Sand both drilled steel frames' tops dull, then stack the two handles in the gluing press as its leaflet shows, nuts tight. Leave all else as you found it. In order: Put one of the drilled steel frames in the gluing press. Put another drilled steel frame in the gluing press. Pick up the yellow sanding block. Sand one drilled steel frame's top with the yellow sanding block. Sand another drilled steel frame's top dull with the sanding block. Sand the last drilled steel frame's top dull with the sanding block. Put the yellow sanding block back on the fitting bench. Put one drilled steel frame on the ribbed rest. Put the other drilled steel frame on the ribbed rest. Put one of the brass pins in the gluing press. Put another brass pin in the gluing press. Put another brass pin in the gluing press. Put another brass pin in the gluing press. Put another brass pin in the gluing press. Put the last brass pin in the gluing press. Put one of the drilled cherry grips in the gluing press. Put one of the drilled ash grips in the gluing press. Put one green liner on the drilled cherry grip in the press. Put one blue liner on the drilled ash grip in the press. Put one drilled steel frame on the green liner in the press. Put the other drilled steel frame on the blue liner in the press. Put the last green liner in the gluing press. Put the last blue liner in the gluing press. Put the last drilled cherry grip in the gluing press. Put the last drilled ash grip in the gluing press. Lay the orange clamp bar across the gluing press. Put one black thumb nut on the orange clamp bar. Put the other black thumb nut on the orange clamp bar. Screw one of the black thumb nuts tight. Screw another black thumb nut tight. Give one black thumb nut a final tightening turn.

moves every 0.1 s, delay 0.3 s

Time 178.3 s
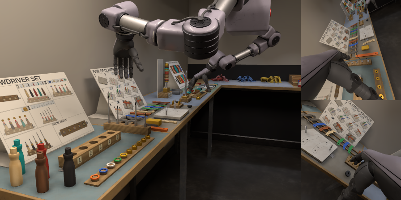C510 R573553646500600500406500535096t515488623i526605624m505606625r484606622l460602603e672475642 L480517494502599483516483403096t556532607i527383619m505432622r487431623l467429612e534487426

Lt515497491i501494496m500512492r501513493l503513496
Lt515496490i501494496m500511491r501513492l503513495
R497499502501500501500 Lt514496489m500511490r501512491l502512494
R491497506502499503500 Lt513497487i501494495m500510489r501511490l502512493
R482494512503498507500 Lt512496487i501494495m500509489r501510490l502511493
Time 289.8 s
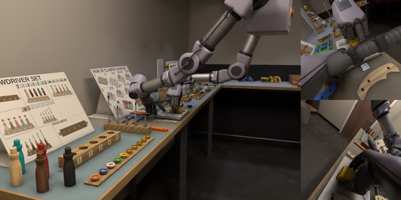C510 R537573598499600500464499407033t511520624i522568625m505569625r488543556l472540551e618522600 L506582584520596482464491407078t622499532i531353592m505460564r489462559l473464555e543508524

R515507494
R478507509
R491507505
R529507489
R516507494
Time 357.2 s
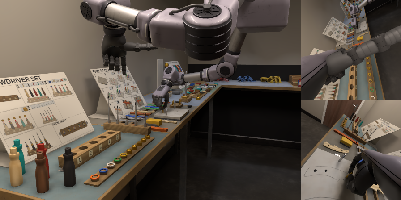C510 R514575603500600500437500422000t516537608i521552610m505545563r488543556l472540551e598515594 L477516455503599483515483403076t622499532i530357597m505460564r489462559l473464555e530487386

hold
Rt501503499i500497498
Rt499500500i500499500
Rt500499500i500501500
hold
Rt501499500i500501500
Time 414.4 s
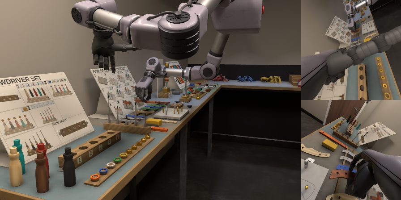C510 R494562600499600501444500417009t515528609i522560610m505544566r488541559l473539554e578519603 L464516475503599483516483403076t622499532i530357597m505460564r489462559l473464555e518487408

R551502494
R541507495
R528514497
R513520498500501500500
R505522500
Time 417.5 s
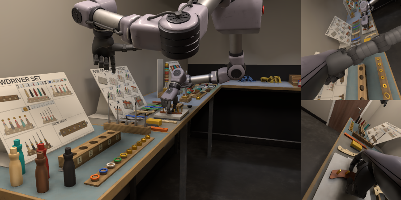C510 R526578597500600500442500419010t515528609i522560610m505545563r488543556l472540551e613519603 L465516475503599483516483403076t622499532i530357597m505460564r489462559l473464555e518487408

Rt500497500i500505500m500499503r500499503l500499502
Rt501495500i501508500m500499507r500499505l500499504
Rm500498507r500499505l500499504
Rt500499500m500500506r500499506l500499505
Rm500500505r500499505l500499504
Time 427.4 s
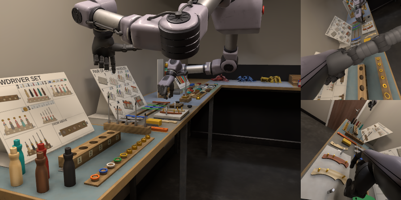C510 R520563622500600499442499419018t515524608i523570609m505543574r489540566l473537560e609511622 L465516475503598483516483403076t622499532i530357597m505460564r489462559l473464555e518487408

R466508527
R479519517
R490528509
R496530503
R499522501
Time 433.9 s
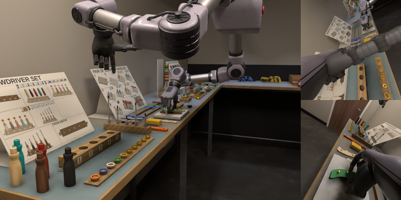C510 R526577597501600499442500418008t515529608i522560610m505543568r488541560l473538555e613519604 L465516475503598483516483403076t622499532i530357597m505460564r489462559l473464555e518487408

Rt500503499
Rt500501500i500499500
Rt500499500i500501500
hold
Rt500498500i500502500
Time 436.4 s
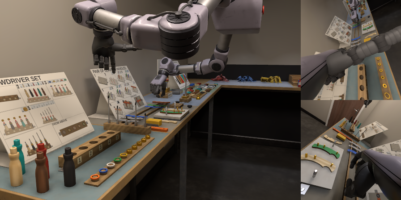C510 R510562634500600499444499417017t515524608i523569610m505543575r489540566l473538559e592509625 L465516475503598483516483403076t622499532i530357597m505460564r489462559l473464555e518487408

R496531509
R498529502501500500500
R500518500
hold
R500501500
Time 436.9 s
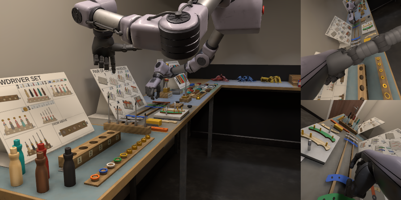C510 R503570651500600499444499417017t515524608i523569610m505543575r489540566l473538559e575503629 L465516475503598483516483403076t622499532i530357597m505460564r489462559l473464555e518487408

hold
hold
hold
R500509500
R499517499
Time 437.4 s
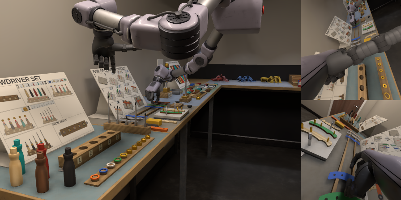C510 R503575651500600500444500417017t515524608i523569610m505543575r489540566l473538559e573503628 L465516475503598483516483403076t622499532i530357597m505460564r489462559l473464555e518487408

R499518498
R499513500
hold
R500503500
hold
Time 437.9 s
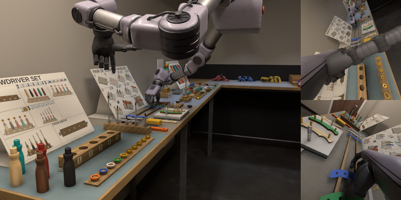C510 R503581651500600500444500417017t515524608i523569610m505543575r489540566l473538559e570502628 L465516475503598483516483403076t622499532i530357597m505460564r489462559l473464555e518487408

hold
Rt500502500i500498500
Rt500505500i499495500
hold
Ri499495500
Ri499495500
Rt500501500i499495500
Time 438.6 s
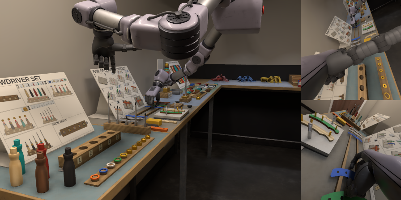C510 R503582651500600500444500417015t515525608i523567610m505543575r489540566l473538559e568502628 L465516475503599483516483403076t622499532i530357597m505460564r489462559l473464555e518487408

Rt500498499i500499499
Rt501501499i500498498m500500498r500500499l500500499
Rt501503499i500498498m500500497r500500497l500500498
Ri500496498m500500497l500500497
R500498500t500504499m500500497r500500497
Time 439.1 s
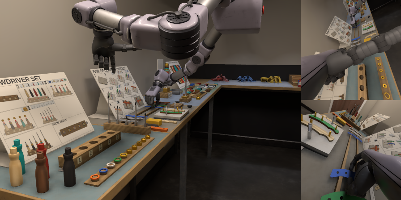C510 R503582651500600500444500417010t515527608i522561610m505543575r489540566l473538559e568502628 L465516475503598483516483403076t622499532i530357597m505460564r489462559l473464555e518487408

R500487500i500495499m500500497r500500497l500500498
R500473499m500500497l500501498
R503460496t501505498m500500497r500501498
R508457490t501507498i500494498m500500497r500501498l500501498
R517468478
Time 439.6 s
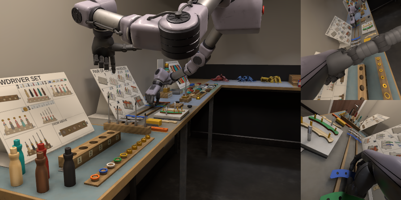C510 R503578651500600500444500417009t515528608i522560609m505543570r489540562l473538556e570502628 L465516475503598483516483403076t622499532i530357597m505460564r489462559l473464555e518487408

R525482466t501508497i499492496m500500497r500501498l500501498
R530493458
R530498458m500501498r500501498l500501498
R531500458499501500500
R531501458
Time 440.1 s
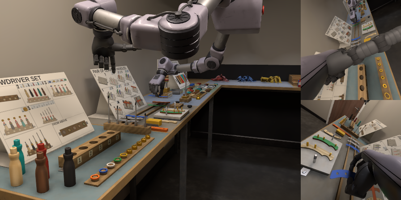C510 R511563640500600501444501417009t515528609i522560610m505543565r488541559l473539553e588507628 L465516475503599483516483403076t622499532i530357597m505460564r489462559l473464555e518487408

R531502458m500501499r500501498
R528503462
R522509470499501500500
R513516482
R505521492
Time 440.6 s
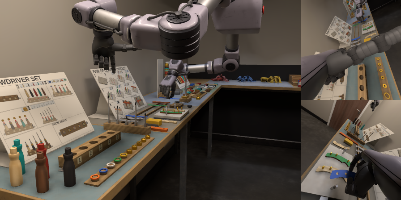C510 R527563619500600501443501418009t515528609i522560610m505545563r488543556l472540551e611509623 L464516475503599483516483403076t622499532i530357597m505460564r489462559l473464555e518487408

R502521498
R500514500
R500505500
hold
hold
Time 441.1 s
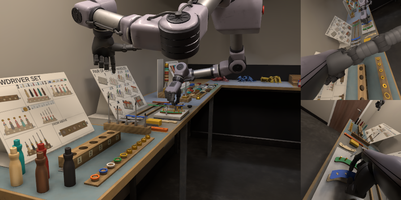C510 R532571612500600500443500418009t515528609i522560610m505545563r488543555l472540551e619511617 L465516475503598483516483403076t622499532i530357597m505460564r489462559l473464555e518487408

R500501500499501499500
R500503501499502498500
R500504501
R500505500
R500506500
R500505500
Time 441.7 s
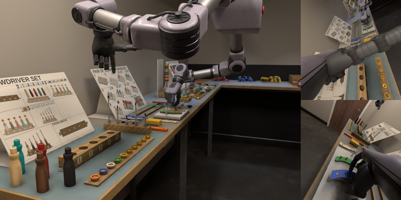C510 R532572613501600499442500419009t515528609i522560610m505545563r488543555l472540551e618512617 L465516475503599483516483403076t622499532i530357597m505460564r489462559l473464555e518487408

hold
R500501500
hold
hold
R500505500
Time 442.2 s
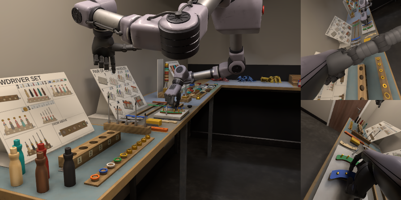C510 R532575613502600499441500419009t515528609i522560610m505545563r488543555l472540551e617512616 L465516475503598483516483403076t622499532i530357597m505460564r489462559l473464555e518487408

R500510500
R500508500
hold
R500500500
hold
Rt502507498i500494497
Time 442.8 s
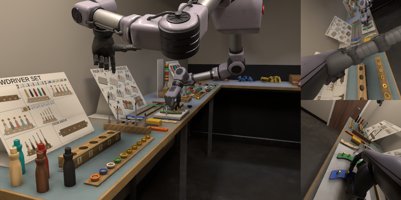C510 R532577613502600499441500419009t515528609i522560610m505545563r488543555l472540551e616513614 L465516475503598483516483403076t622499532i530357597m505460564r489462559l473464555e518487408

Rt501502499i500498499
Rt500499500i500501500
hold
Rt500499500i500502500
Rt500498500
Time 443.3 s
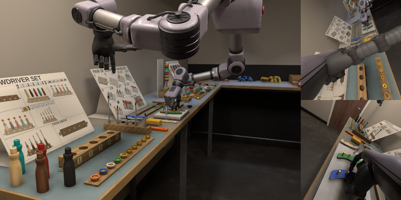C510 R532577613502600499441501419010t515528609i522560610m505545563r488543555l472540551e616513614 L465516475503599483516483403076t622499532i530357597m505460564r489462559l473464555e518487408

Rt500496500i501506500m500499505r500498504l500499503
Rt500495500i501508500m500500506r500497506l501498505
Rt500497500m500500506r500498508l501498506
Rt500500499m500500506
R500497500t500501500m500499505r500500504l500500503
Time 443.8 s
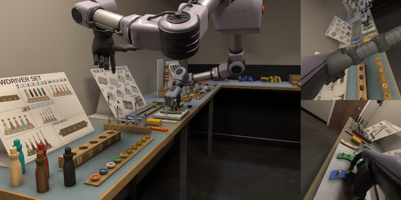C510 R532577613502600499441501419015t515525609i522564610m505544566r488542557l473539553e616513614 L465516475503598483516483403076t622499532i530357597m505460564r489462559l473464555e518487408

R500484500
R498471499m500499502r500500502
R488465493
R475469485
R462479477499499500500
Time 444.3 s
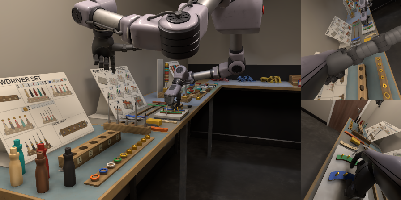C510 R532573612502600499441500419018t515523609i523569610m505544573r489540565l473538559e617513615 L465516475503598483516483403076t622499532i530357597m505460564r489462559l473464555e518487408

R456492474
R453499471500499500500
R452500471
R453499472500499501500
R453499471500499501500
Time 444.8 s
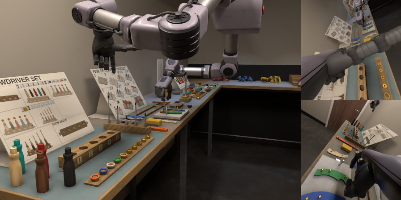C510 R516563603502600499442500419018t515524609i523569610m505543574r489540566l473538559e606517612 L465516475503598483516483403076t622499532i530357597m505460564r489462559l473464555e518487408

R453500471
R453500471501499501500
R453499472
R457502474
R467512480
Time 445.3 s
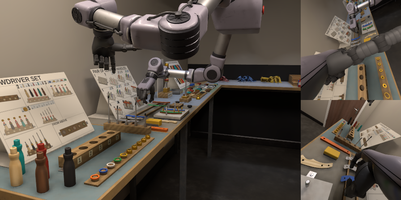C510 R492563587501600499443500418018t515524609i523569610m505543574r489540566l473538559e581523595 L465516475503598483516483403076t622499532i530357597m505460564r489462559l473464555e518487408

R479522487500499501500
R492528494
R498526498
R501518501
hold
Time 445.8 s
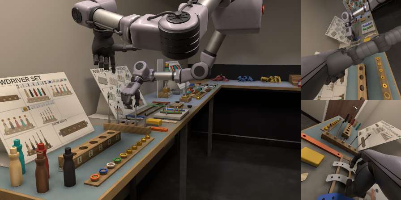C510 R475569576501600500445500417018t515524609i523569610m505543574r489540566l473538559e563519585 L465516475503598483516483403076t622499532i530357597m505460564r489462559l473464555e518487408

hold
hold
R500508500
R500516500
R500518499
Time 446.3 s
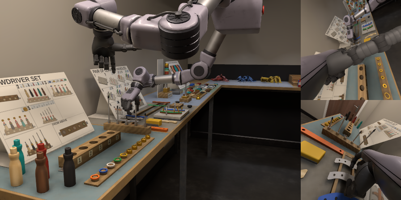C510 R475575576500600500445500417018t515524609i523569610m505543574r489540566l473538559e562519585 L465516475503599483516483403076t622499532i530357597m505460564r489462559l473464555e518487408

R500514500
R500507500
hold
hold
Rt500501500i500498500
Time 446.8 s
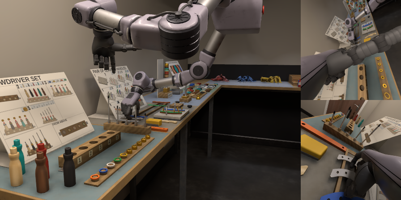C510 R475581576500600500445500417018t515524609i523569610m505543574r489540566l473538559e562519585 L465516475503598483516483403076t622499532i530357597m505460564r489462559l473464555e518487408

Rt500505500i499495500
hold
Ri499495500
Ri499495500
Ri499495500
Rt500497499i500499499
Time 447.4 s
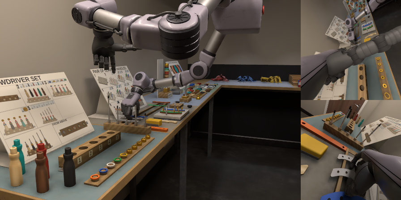C510 R475581576500600500445500417012t515527609i523565610m505543574r489540566l473538559e562519585 L465516475503598483516483403076t622499532i530357597m505460564r489462559l473464555e518487408

Rt501502498i500496497m500500499r500500499
Ri500497498m500500497r500500498l500500498
Rt501504499i500496499r500500497
Rm500500497l500500498
Rt500504499i499495498r500500498
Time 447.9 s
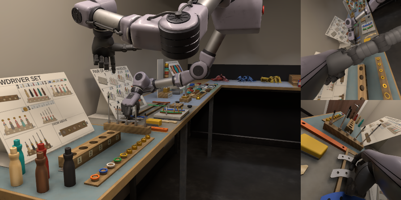C510 R475581576500600500445500417010t515527608i522561609m505543574r489540566l473538559e562519585 L465516475503598483516483403076t622499532i530357597m505460564r489462559l473464555e518487408

R500499500t500506499i499494498m500500498l500500499
R500486500i499493497r500501498l500501498
R501470501t501507498i499492496m500500498
R506458503t501509497i499491496r500501498
R515457506t502510496m500501498l500500499
R531469511
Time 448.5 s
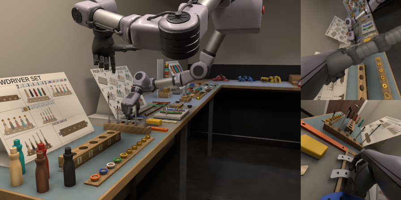C510 R475580576500600500445500417009t515528609i522560610m505543570r489541562l473538556e562519585 L465516475503598483516483403076t622499532i530357597m505460564r489462559l473464555e518487408

R543485516t502512495i499490494m500501498r500500499l500500499
R551496519
R551499520t502513495i499489493r500500498l500501499
R551500520500501499500
R551501520t503514494i499487493m500500498r500501498l500501498
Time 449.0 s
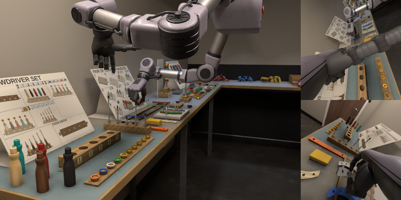C510 R486563581499600500444500417009t515528609i522560610m505544567r488542560l473539554e574522588 L464516475503599483516483403076t622499532i530357597m505460564r489462559l473464555e518487408

R551501520
R550501519499501500500t503516493i499486492
R542505516
R532510512
R518517507i499485491m500500499r500500499l500500499
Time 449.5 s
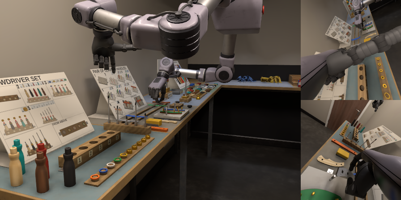C510 R512562592500600501444500417009t514528609i522560610m505545565r488542557l472540552e600522600 L465516475503599483516483403076t622499532i530357597m505460564r489462559l473464555e518487408

R507520503
R501515500
hold
hold
hold
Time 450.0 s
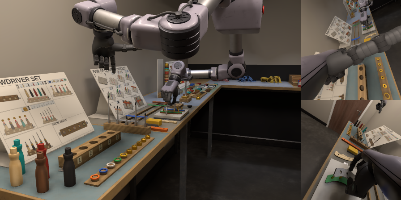C510 R526568597500600499443499418009t514528609i522559610m505545564r488543557l472540551e614518607 L465516475503599483516483403076t622499532i530357597m505460564r489462559l473464555e518487408

R501502500501499504500
R502504499502498508500
R503505499502498509500
R502503499501499508500
R501504500501499505500t504517492m500501499
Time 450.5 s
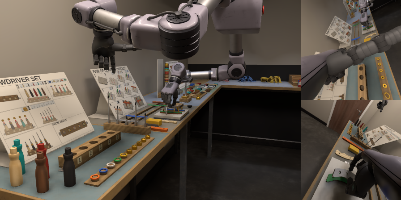C510 R526570597498600500443499418009t514528609i522559610m505545563r488543556l472540551e615518606 L464516475503599483516483403076t622499532i530357597m505460564r489462559l473464555e518487408

R501505500
R500505500500500501500
R500505500
hold
R500501500
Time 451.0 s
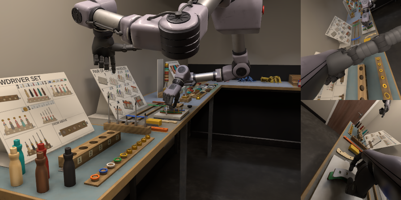C510 R527573597487599502446494416009t514528609i522559610m505545563r488543556l472540551e620517605 L465516475503599483516483403076t622499532i530357597m505460564r489462559l473464555e518487408

hold
hold
hold
R500505500
R500508500
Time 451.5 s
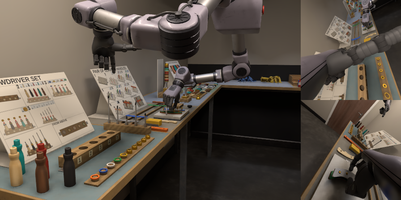C510 R527574597486599502446494416009t514528609i522559610m505546562r488543556l472540551e620517604 L465516475503598483516483403076t622499532i530357597m505460564r489462559l473464555e518487408

R500507499
hold
hold
hold
Rt502508497i499492495
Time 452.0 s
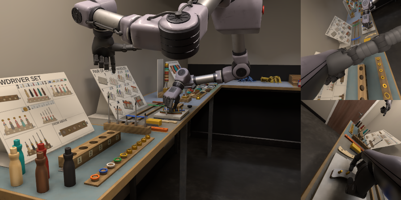C510 R527576597486599502446494416009t514528609i522560611m505546562r488543556l472540551e619518603 L465516475503599483516483403076t622499532i530357597m505460564r489462559l473464555e518487408

Rt501500500i500499500
Rt500499500i500501500
hold
Rt500498500i500502500
Rt501497500i501506500m500499504r500499504l500499503
Rt501494500i501508499m500499506r500499505l500499504
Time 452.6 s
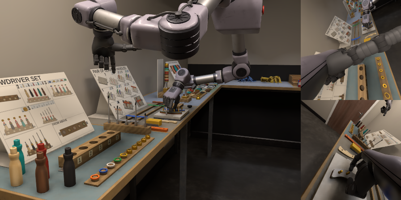C510 R527576597486599502446494416010t514528609i522560611m505546562r488543556l472540551e619518603 L465516475503599483516483403076t622499532i530357597m505460564r489462559l473464555e518487408

Rt501496500i501507499r500499505l500499505
Rt500498500m500500506r500499505l500499505
Rt500501500m500500505r500499505l500499504
R500492500m500499505l500499503
R500478500m500500502
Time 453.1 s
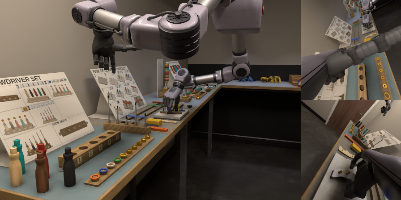C510 R527576597486599502446494416019t515522609i523568610m505544568r488541562l473539556e619518603 L465516475503599483516483403076t622499532i530357597m505460564r489462559l473464555e518487408

R492468497m500500502
R480468490500500498500
R466475482499500497500
R458488477499500497500
R454497475499500497500
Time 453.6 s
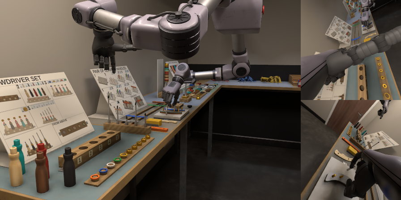C510 R525567596486599502445494416018t515523609i523569610m505544574r489540566l473537559e620516606 L465516475503599483516483403076t622499532i530357597m505460564r489462559l473464555e518487408

R453499474499500497500
R451499474500500497500
R453499475500500497500
R452499475500501497500
R453499475499501497500
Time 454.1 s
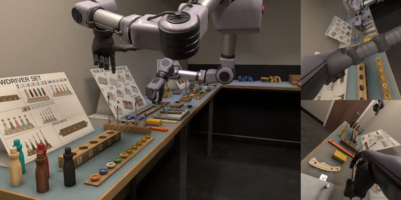C510 R503562583492600501445496416018t515523609i523569610m505544574r489540566l473537559e596524593 L464516475503598483516483403076t622499532i530357597m505460564r489462559l473464555e518487408

R453500475499500497500
R453501475500500498500
R461507479500500498500
R475518485
R487526493
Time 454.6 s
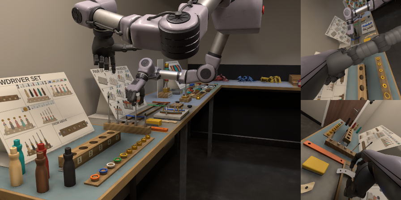C510 R479563570499600500445499417018t515523609i523569610m505544574r489540566l473537559e570522580 L465516475503598483516483403076t622499532i530357597m505460564r489462559l473464555e518487408

R496528498
R500522500
R501512501
hold
hold
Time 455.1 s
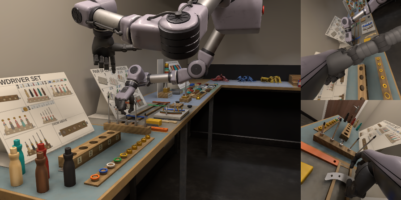C510 R469573564500600500445500417018t515523609i523569610m505544574r489540566l473537559e558518577 L465516475503598483516483403076t622499532i530357597m505460564r489462559l473464555e518487408

hold
R500509499
R500517499
R500518499
R500513500
R500507501
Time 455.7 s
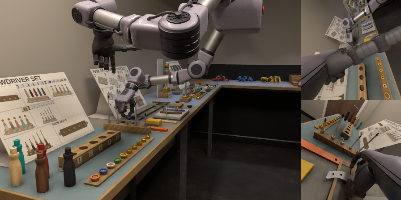C510 R469576564500600500445500417018t515523609i523569610m505544574r489540566l473537559e558518578 L465516475503599483516483403076t622499532i530357597m505460564r489462559l473464555e518487408

hold
R500500500
hold
hold
hold
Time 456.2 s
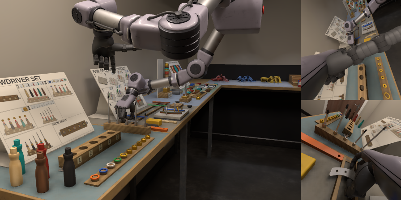C510 R469581564500600500445500417018t515523609i523569610m505544574r489540566l473537559e557517578 L465516475503598483516483403076t622499532i530357597m505460564r489462559l473464555e518487408

Rt501503500i500496500
Rt500505500i499495500
Ri499495500
Ri500495500
Ri499495500
Rt500497500i499494500
Rt501502498i500496497m500500499r500500499
